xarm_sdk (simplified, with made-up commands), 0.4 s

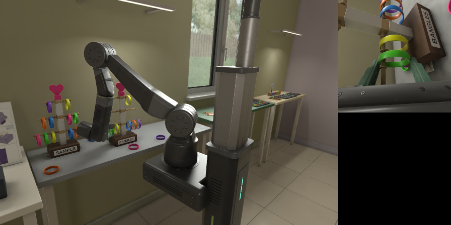R 570 24 97, 47 -82 -33, -49 7 -87, 60. Base. Camera -419 636 522, 63 -73 -27, -75 -66 3
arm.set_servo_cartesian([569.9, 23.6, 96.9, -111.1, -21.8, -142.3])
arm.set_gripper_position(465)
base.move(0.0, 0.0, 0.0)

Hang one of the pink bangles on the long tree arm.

arm.set_servo_cartesian([568.3, 25.5, 98.2, -111.0, -21.7, -142.3])
arm.set_gripper_position(588)
base.move(0.0, -0.1, 0.0)
